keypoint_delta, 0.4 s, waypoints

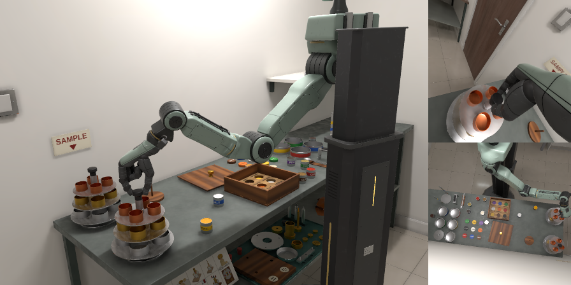R -256 447 1020, -1 100 -1, -99 -1 11, 14, tips 18 32 148, 21 77 150, 8 54 75, -13 52 67. Camera 657, -1 28 96, 100 4 0

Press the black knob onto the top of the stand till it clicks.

R499496499488500504516500500t502517496i502485496m500500500r500500500
